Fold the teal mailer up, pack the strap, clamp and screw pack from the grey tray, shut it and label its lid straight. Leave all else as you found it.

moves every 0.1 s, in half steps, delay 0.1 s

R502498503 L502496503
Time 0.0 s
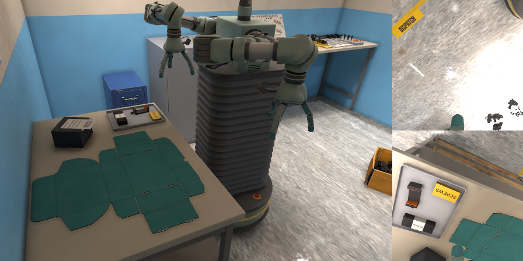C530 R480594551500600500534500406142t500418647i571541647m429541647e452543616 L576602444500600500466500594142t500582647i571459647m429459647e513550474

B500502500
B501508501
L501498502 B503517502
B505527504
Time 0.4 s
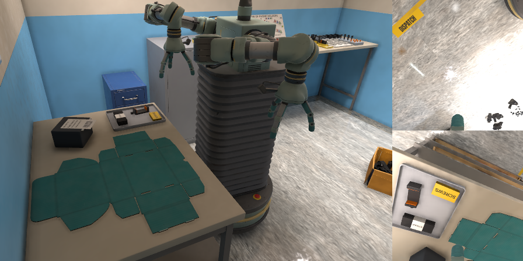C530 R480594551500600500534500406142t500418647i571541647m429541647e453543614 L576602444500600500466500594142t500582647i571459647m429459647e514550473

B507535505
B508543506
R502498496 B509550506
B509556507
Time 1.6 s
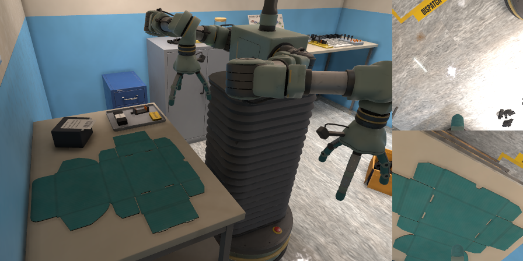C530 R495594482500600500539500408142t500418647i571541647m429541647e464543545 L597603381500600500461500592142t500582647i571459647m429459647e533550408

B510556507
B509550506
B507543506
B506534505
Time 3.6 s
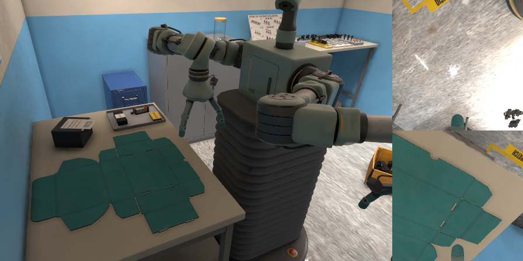C530 R505604446500600500542500409142t500418647i571541647m429541647e472552507 L610612348500600500458500591142t500582647i571459647m429459647e546559372

hold
hold
hold
hold
E496501
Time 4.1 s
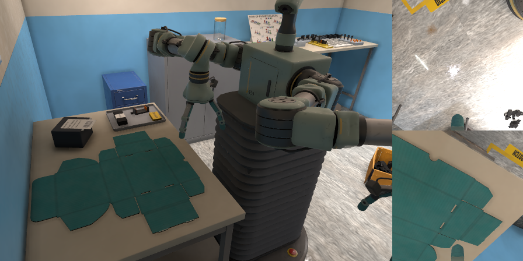C530 R505605446500600500542500409142t500418647i571541647m429541647e472554507 L610613348500600500458500591142t500582647i571459647m429459647e546561372

E477504
E446509
E411515
E383520
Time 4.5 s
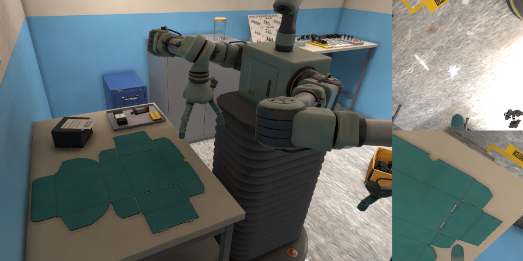C530 R505605446500600500542500409142t500418647i571541647m429541647e472554507 L610613348500600500458500591142t500582647i571459647m429459647e546561372

E369522
E373521
E396517
E432511
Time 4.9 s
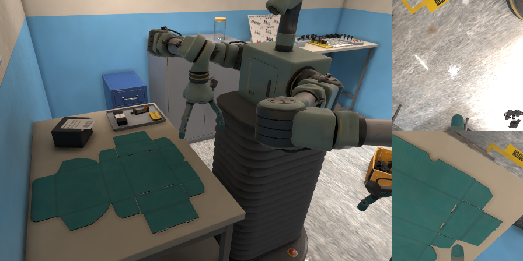C530 R505605446500600500542500409142t500418647i571541647m429541647e472554507 L610613348500600500458500591142t500582647i571459647m429459647e546561372

hold
hold
hold
hold
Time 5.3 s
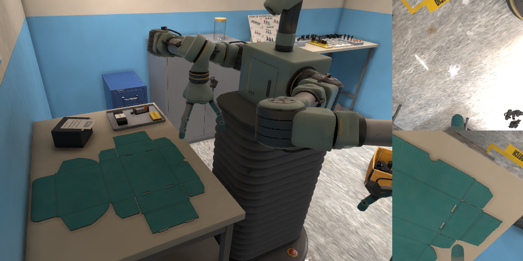C530 R505605446500600500542500409142t500418647i571541647m429541647e472554507 L610613348500600500458500591142t500582647i571459647m429459647e546561372

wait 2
R463500513498500499500t500503500i497498500m503499500 Lt500497500i497502500m503502500
R425504523496500499500t500512500i490494500m510494500 Lt500488500i490506500m510506500
R389508534494500498500i490494500m510494500 Lt500488500i490506500m510506500
R380510538495500497500t500510499i491495499m509495499 L499496504t500490500i491505500m509505500
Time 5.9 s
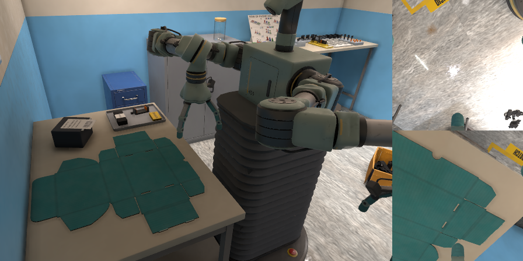C530 R501605447500600500542499409137t500423647i566538647m434539647e471554511 L611613348500600500458500591138t500577647i567462647m433462647e546561372

R379510540495500497500t500506499i491495499m509495499 Lt500494500i490505500m510505500
R380510536494500498500t500505500i496498500m504498500 Lt500495500i492505500m508505500
R382512537494500498500t500505500i495497500m504497500 Lt500495500i497502500m503502500
R380514536494498498500t500501501i498499501 Lt500496500
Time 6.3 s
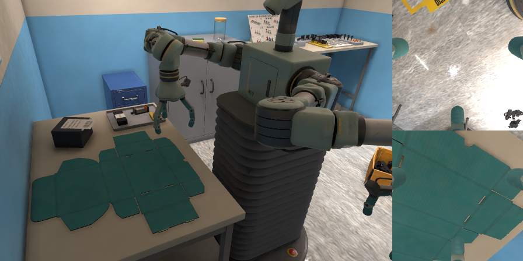C530 R481607453503600497542496409112t500434646i555532646m445532646e466556524 L610613348500600500458500591111t500566647i554469647m446469647e546561372

R380516536494498498500t500504501i487492500m513492500 Lt500497501i489506500m511506500
R380518536494500498500t500501500i498499500m502499500 Lt500501500i498501500m502501500
R382522537494500500500t500504500 Lt500498500i497502500m503502500
R384526537494500498500 Lt500498499i504498499m496498499
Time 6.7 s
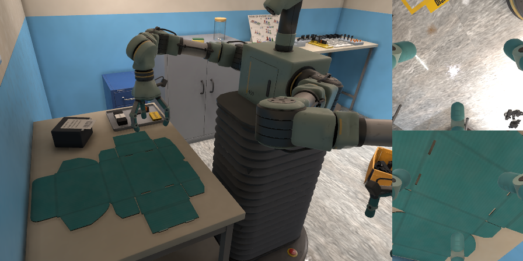C530 R462610458504600493543492410098t500438647i547527647m452527647e464558532 L610613348500600500458500591099t500562648i548472647m452472647e546561372

R385530535494500498500t500502500
R389538534494500498500 Li502499500m498499500
R398554533494500498500
R416566529494500500500
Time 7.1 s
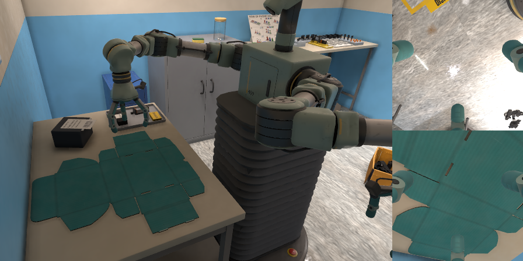C530 R443615463506599490543489410102t500440647i551529647m449530647e463561536 L610613348500600500458500591103t500560647i551470646m449470646e546561372

R445554520
R472530511498500501500
hold
hold
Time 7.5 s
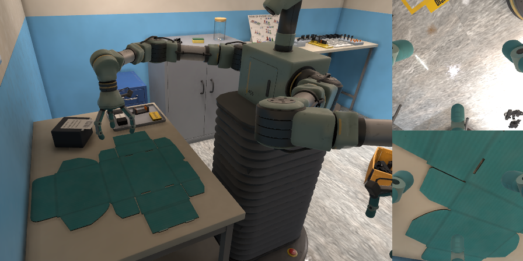C530 R431624467506599488543486411102t500440647i551530647m448530647e463567536 L610613348500600500458500591103t500560647i552470647m448470647e546561372

hold
hold
hold
hold
R503496505 L501494504
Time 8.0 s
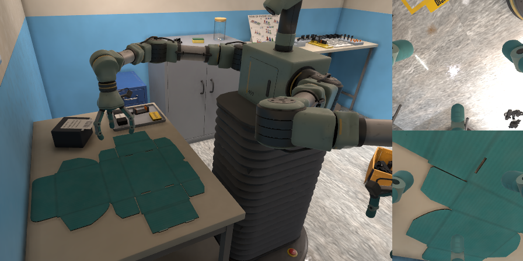C530 R431624467506599488543486411102t500440647i551530647m448530647e463567536 L610613348500600500458500591103t500560647i552470647m448470647e546561372

R505494505
L500494506
L501496504
R501498502
hold
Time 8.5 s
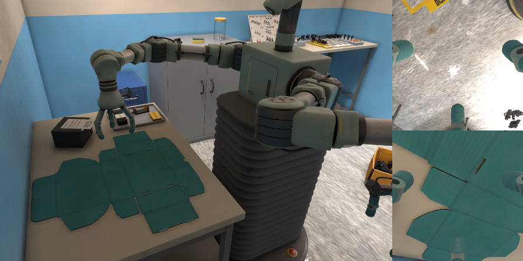C530 R431624467506599488543486411102t500440647i551530647m448530647e463567536 L610613349500600500458500591103t500560647i552470647m448470647e546561372

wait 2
L503496503
L506494502499498498500
L508490500499494496500
L511488499498492493500e493514502
L513486499498490491500e493516502
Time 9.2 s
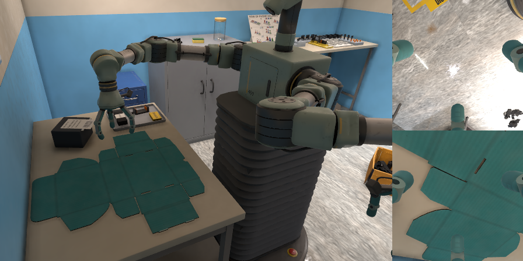C530 R431624467506599488543486411102t500440647i551530647m448530647e463567536 L611612348501600500457501590103t500560647i552470647m448470647e546561372

L515482498497488489500e494526500
L519478497495484486500e496522501
L522474496496482484500e496530499
L522472494494480484500e494532500
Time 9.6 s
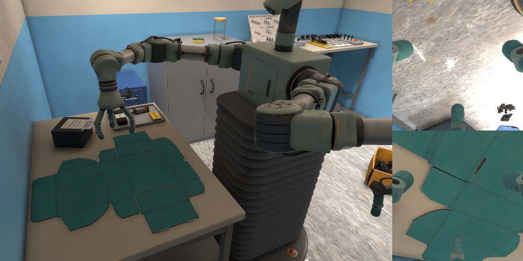C530 R431624467506599488543486411102t500440647i551530647m448530647e463567536 L613610348507600499451504587103t500560647i552470647m448470647e546564372

L523468492493478481500e496536499
L523464490491474479500e496534501
L523460492490472477500e496538501
L523456492488472474500e496544501
